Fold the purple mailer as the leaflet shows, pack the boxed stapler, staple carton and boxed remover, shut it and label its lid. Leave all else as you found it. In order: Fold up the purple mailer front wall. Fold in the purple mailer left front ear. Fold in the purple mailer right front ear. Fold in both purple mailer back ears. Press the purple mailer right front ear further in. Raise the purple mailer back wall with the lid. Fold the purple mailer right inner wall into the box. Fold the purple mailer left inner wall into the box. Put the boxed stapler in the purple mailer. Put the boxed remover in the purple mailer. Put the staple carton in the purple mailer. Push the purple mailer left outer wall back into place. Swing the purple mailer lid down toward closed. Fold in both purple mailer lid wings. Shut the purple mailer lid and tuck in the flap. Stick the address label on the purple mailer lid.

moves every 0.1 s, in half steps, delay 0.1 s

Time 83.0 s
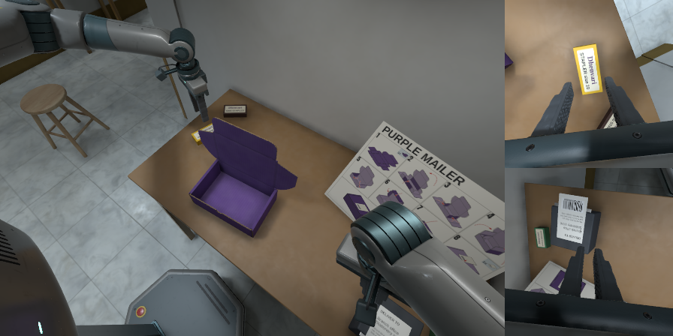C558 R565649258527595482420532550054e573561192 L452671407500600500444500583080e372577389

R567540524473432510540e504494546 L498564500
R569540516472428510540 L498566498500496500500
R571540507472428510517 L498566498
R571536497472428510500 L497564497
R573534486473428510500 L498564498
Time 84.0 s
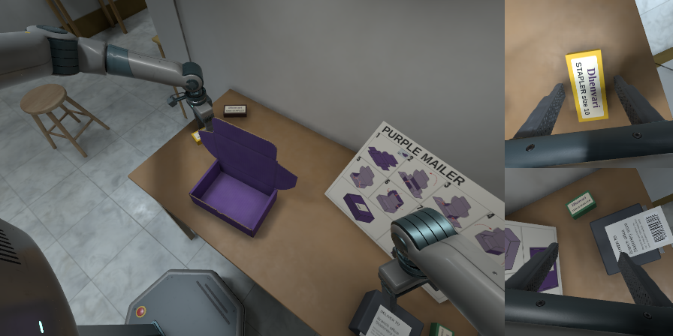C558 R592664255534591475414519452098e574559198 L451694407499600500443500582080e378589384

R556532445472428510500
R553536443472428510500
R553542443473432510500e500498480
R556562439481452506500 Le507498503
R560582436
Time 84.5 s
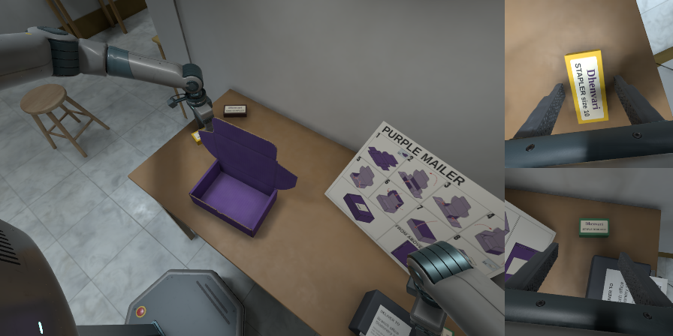C558 R605674242540588476447501415098e574559193 L451695407500600500443500582080e378589385

R553594443496490501500
R546592457
R536582470
R530568477
R517544486
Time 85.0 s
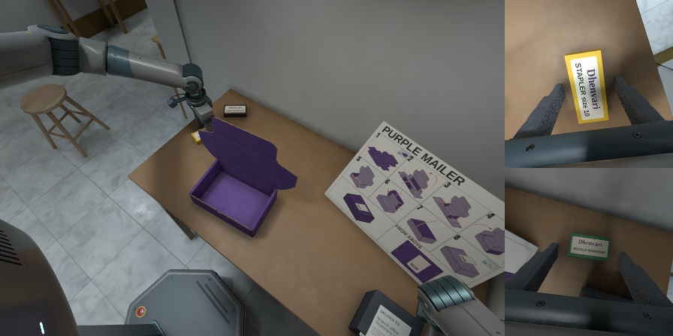C558 R614690235540588476449499414098e572569194 L451695407499600500443500582080e378588385

R508522492
hold
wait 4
L500500500
hold
L500500500
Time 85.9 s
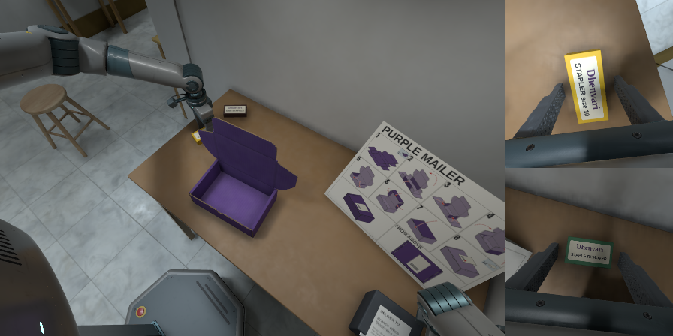C558 R615693234541588476450500414098e571571195 L451695407499600500443500582080e379589385

hold
hold
R498498500500500500469 L498498498500500500467
hold
hold
hold
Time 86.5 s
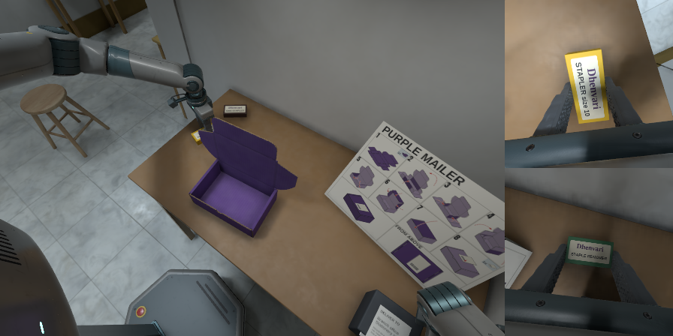C558 R615693234541588476450500414069e571571195 L451695407499600500443500582049e379589385

hold
R498500498 L500500498
R498486498 L500486498
R498462498 L500462498
R500432510 L490430490
R499408533e511450502 L473404469
R492396557e512444518 L459394441500496500500
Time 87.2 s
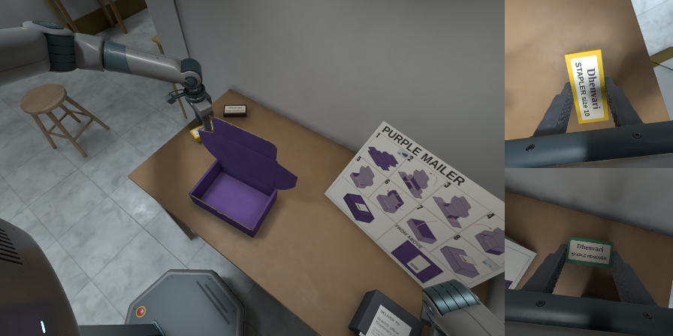C558 R615683237540588476450500414069e572566192 L450684404500600500443500582049e374584386

R483392571e512444528 L450394421500492500500
R470398580e510450537 L449402405498488500500
R459406585 L452408392498486500500
R441420586 L464414383498484500500
R425436586 L477422374498484500500
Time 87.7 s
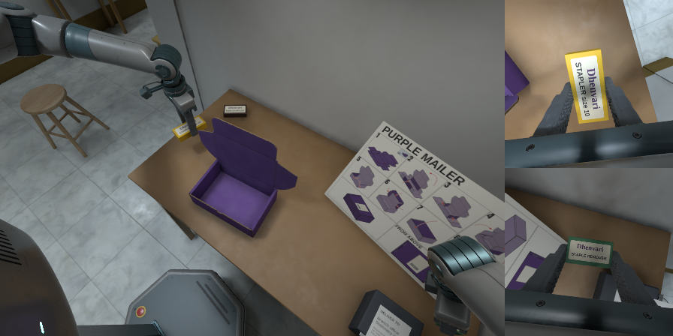C558 R609665252541588476450500414069e574556199 L441666387500600500437500577049e359575387

R410454583 L496432368498484500500e501488504
R400470579 L513442362498484500500
R391484573 L536454363498482500500
R385498566500502500500e491512580 L555468367498482500500
R383508562e487520583 L575480375498482500500
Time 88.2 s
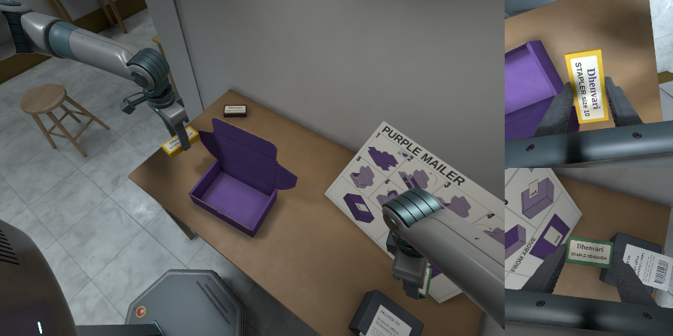C558 R589659268541588476449500414069e574556213 L445655361500600500428500569049e365577388

R379514557e484522585 L589494382498484500500
R378522551 L602506394500484500500
R377526547 L612516404500484500500
R397526537 L618526413500482500500
R433516521 L620534423500482498500
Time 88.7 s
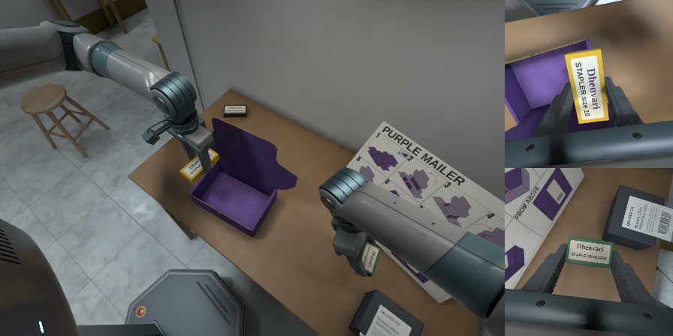C558 R565664279541588476449500414069e570562229 L465657340499600500420500560049e394589384

L622544431500484498500e632550449
L624552438500486498500e625544444
L620566447500490498500e614542440
L610582458500492498500
L581594470
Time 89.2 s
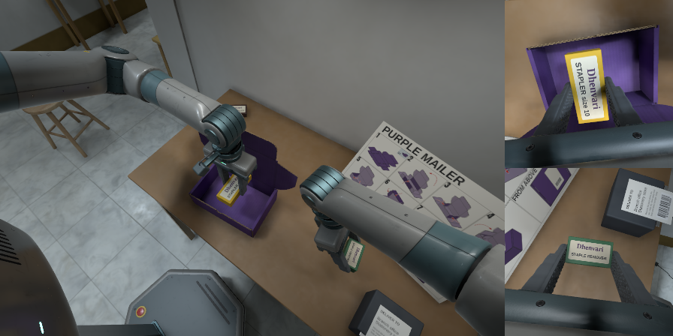C558 R561665280541588476449500414069e569563232 L490669328499600499415500552049e419599373

L548598484
L519594494
L504590499
L498580500
L498568498e500524480
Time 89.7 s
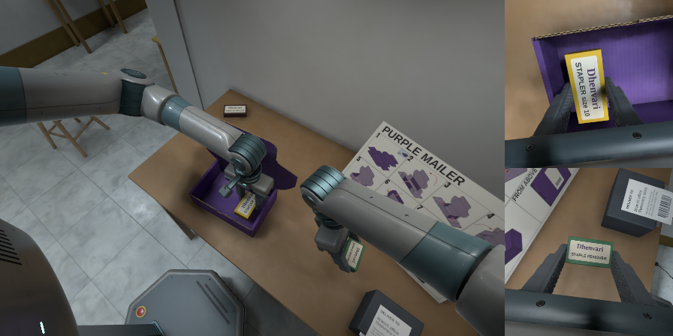C558 R561665280541588476449500414069e569563232 L497690326500600499414500551049e422607365

L498548500
hold
hold
hold
hold
hold
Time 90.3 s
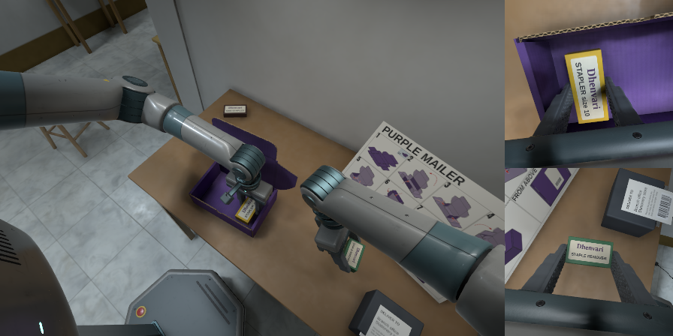C558 R561665280540588476449500414069e569563232 L497694326500600499414500551049e422609363

R498498500
R498498502
hold
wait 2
L498500498502500500509
hold
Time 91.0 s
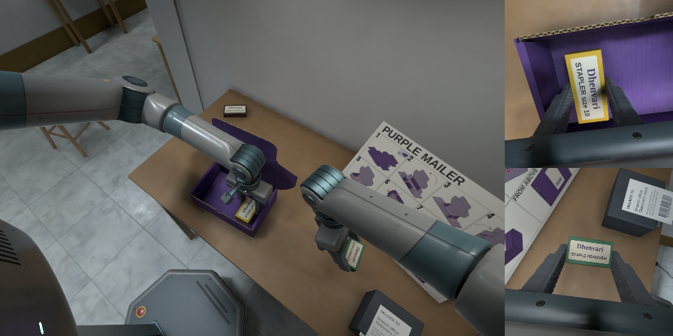C558 R561665281540588476449500414069e569563232 L497694326500600499414500551054e422609363

hold
L498498500
L498492500
L498458500
L498416500
L500386500
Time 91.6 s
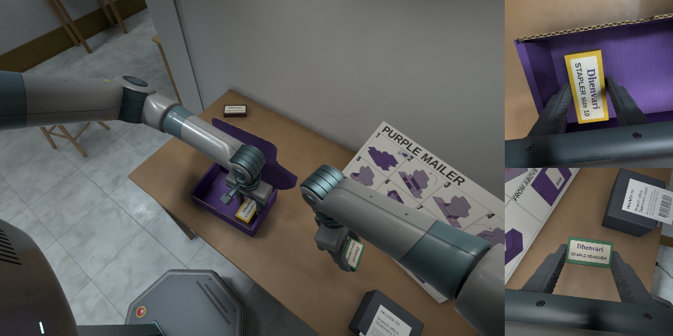C558 R561665281540588476449500414069e569563232 L497691326500600500414500551058e422608365

L497378505e510446537
L492398541500506500500
L485426581502514498500
L478454613503524495500
L475472630503532493500
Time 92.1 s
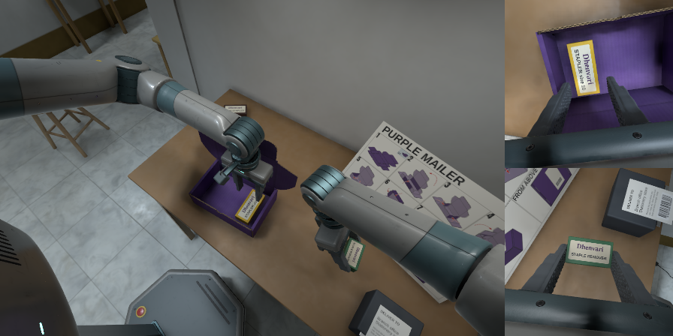C558 R561665281540588476449500414069e569563232 L496671333501600501416501555058e419597374

L477482638504538491500
L477488640504540491500
L477490638506540490500e433452541
L477492640506540490500
L475492640506540490500
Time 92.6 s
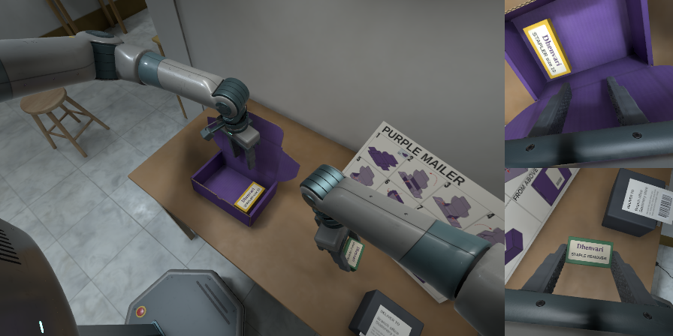C558 R561665281541588476449500414069e569563232 L491668361508600502434503575058e404587384

L477492640506540490500
L477492640506540490500
L477492638506540490500
L477490638508540490500
L477490638508542490500
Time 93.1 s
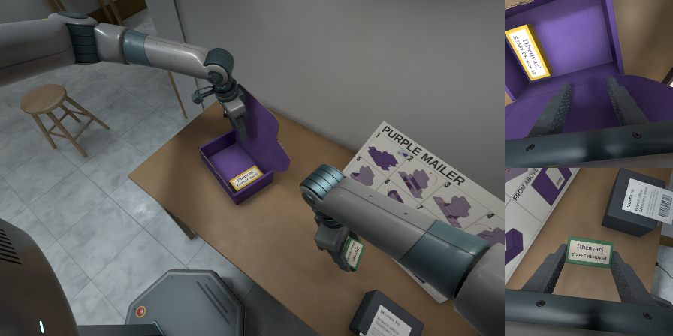C558 R561665281541588476449500414069e569563232 L486667393515599502460504592058e393581388

L479490638508542488500e482478510
L479490638506540489500
L479490638506540490500
L477492638506540490500
L478498636507534492500
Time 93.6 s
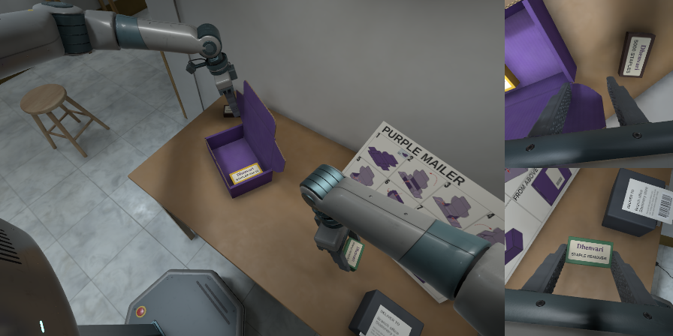C558 R561665281541588476449500414069e569563232 L483666418522598500486503599058e391577389

L479504627507526492500
L485504589505516495500
hold
hold
L498498500502502500500
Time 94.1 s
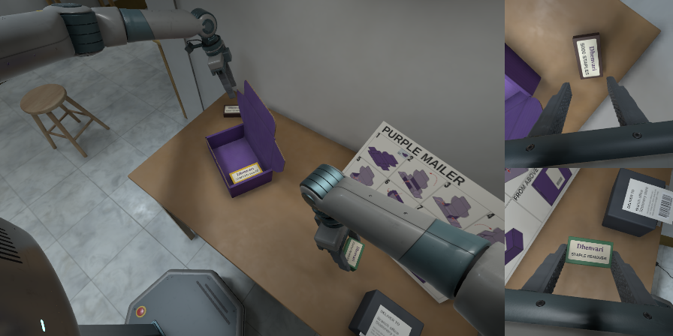C558 R561665281541588476449500414069e569563232 L480667439526597499500501600058e396578388

hold
R500498498
hold
hold
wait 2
L501496496
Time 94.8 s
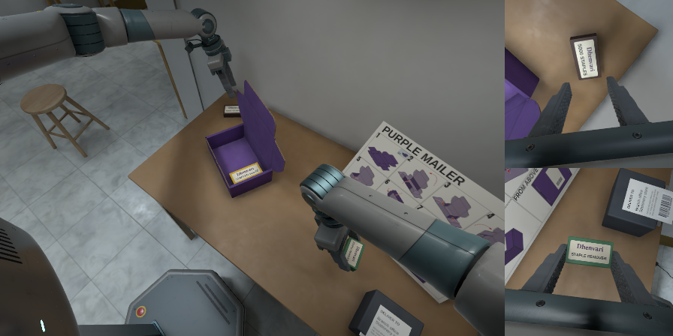C558 R561665281541588476449500414069e569563232 L479667439526597499501501600058e396578388

hold
L501496496
hold
L499496496
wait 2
L498532498500500500528
L498570498
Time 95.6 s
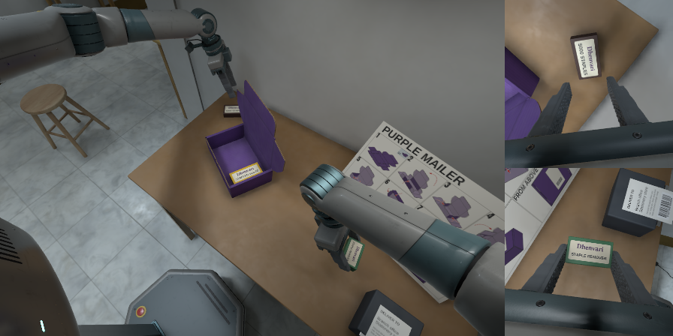C558 R561665281541588476449500414069e569563232 L480667439526597499501501600072e397579388

L497602497
L500610498502500500500
L500608498
L497598497
L497568497
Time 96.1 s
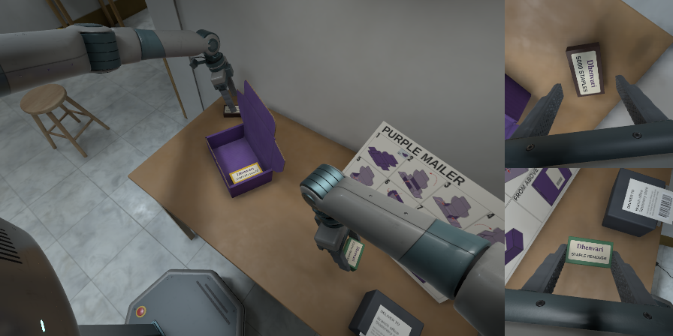C558 R561665281541588476449500414069e569563232 L480689439526596499501501600086e408590381

hold
hold
L497500495
hold
hold
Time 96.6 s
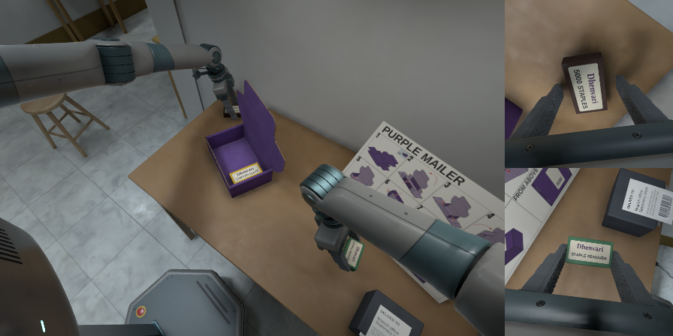C558 R561665281541588476449500414069e569563232 L480694439526597500501500600086e412593379

L499496496500500500467
hold
L499496496
hold
hold
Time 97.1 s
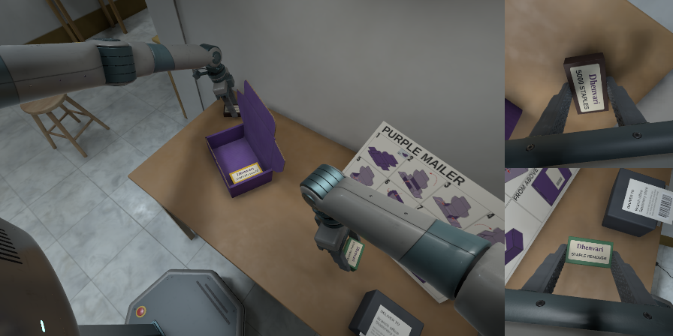C558 R561665281541588476449500414069e569563232 L480694439526597499501500600055e413593379

hold
L499484494
L499460494e475476518
L486440491502496500500
L464432483500488500500
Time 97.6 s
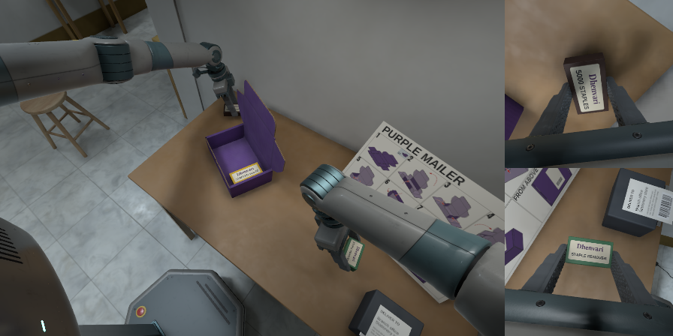C558 R561665281540588476449500414069e569563232 L480690439526597500501500600055e408590381

L443434472500482500500
L433436455500476500500
L433434435500472500500
L442436412498470500500
L455436395498468498500
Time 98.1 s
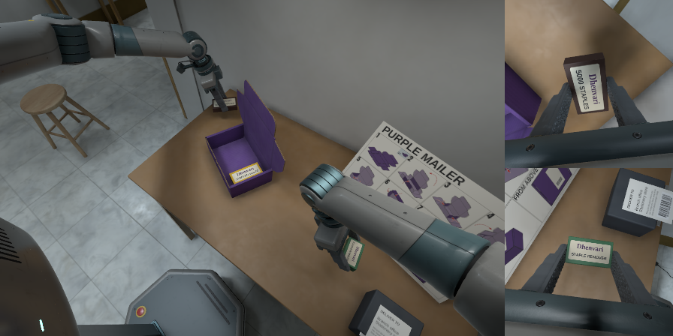C558 R561665281541588476449500414069e569563232 L468677430525597505484499599055e380581388

L475442383498468498500
L492448377500468500500
L511458373498468500500
L528466373498468500500e508502500
L543480376498474500500e533514499
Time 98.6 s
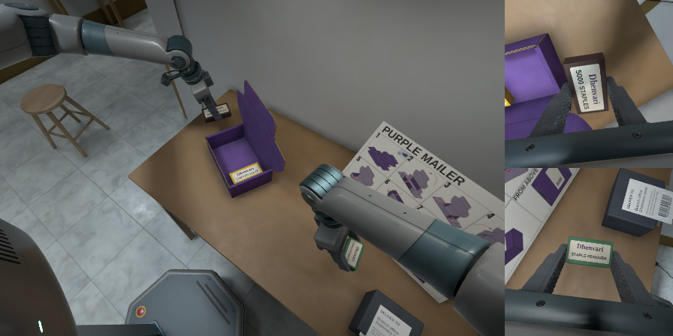C558 R561665281541588476449500414069e569563232 L466668406524597510462499593055e369578388

L556492381e553526497
L563518392e566538492
L562546407e571550487
L547572433e561554481
L528586459e544554478
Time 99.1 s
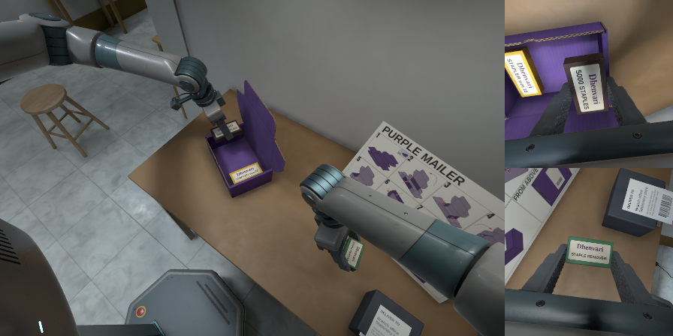C558 R561665281541588476449500414069e569563232 L478675385522597511456500590055e381585386

L511588483e528546480
L503586493
L500576498
L499564496
L500544498
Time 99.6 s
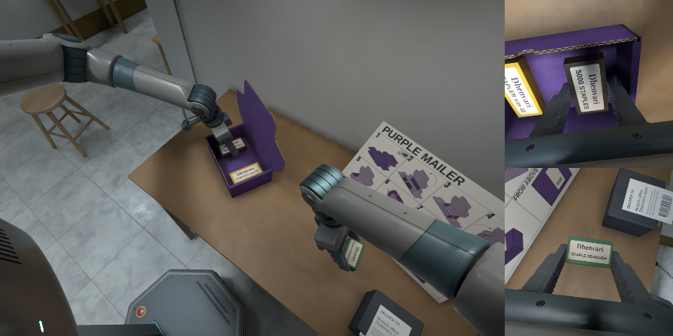C558 R561665281541588476449500414069e569563232 L479690384523597511456500590055e385594382

hold
hold
L498500498
hold
hold
L498500498502500500509
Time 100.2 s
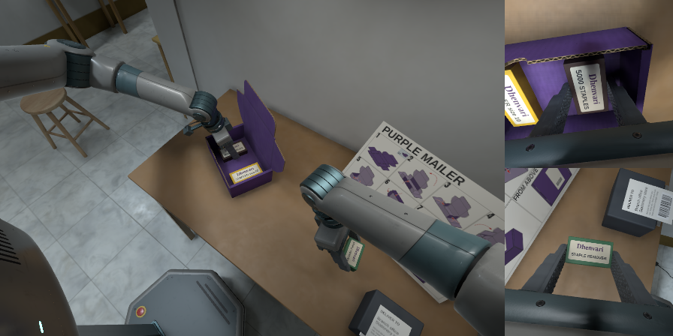C558 R561665281541588476449500414069e569563232 L479693384523597511456500590055e385595381

hold
L500490498
L500452498500500500500
L500410498
L500380498e488444527
